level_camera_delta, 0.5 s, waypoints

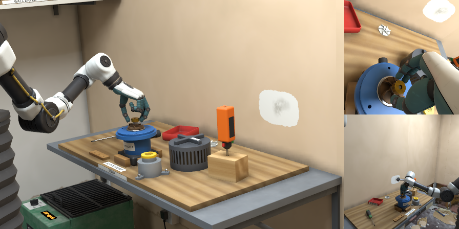R -164 467 1946, -1 100 1, 100 1 9, 31, tips 15 24 124, 24 70 126, 7 70 125, -10 41 65, -22 40 59. Base. Camera 640, -2 23 97, 100 7 0

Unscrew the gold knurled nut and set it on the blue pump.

R500501501499559500473t500506500i500489500m500495500r500500500l500499501 B500500500
